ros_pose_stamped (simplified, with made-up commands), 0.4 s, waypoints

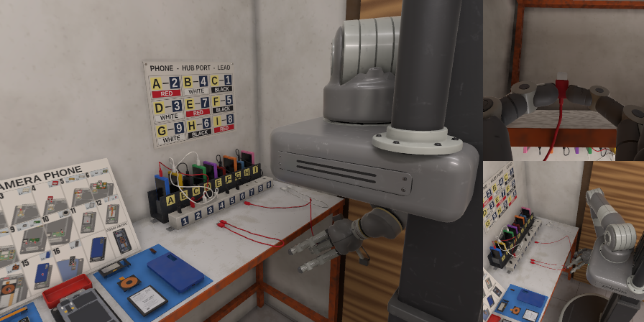R 302 -263 706, 79 -1 -62, 3 100 3, 8, tips 0 -18 159, 30 120 161, 0 13 161, -30 126 155. Base. Camera -153 535 1267, 68 -68 -27, -72 -70 -4
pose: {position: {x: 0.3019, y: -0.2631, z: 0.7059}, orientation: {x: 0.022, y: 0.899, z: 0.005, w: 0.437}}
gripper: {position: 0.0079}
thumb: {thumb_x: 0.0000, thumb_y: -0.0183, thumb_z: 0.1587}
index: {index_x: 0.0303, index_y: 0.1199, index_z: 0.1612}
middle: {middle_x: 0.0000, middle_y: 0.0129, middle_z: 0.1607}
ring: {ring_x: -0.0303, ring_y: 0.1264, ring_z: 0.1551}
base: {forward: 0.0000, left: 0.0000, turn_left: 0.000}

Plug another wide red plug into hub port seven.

pose: {position: {x: 0.3102, y: -0.2626, z: 0.6360}, orientation: {x: 0.021, y: 0.899, z: 0.006, w: 0.438}}
gripper: {position: 0.0000}
thumb: {thumb_x: 0.0000, thumb_y: -0.0037, thumb_z: 0.1500}
index: {index_x: 0.0303, index_y: 0.1250, index_z: 0.1558}
middle: {middle_x: 0.0000, middle_y: -0.0093, middle_z: 0.1460}
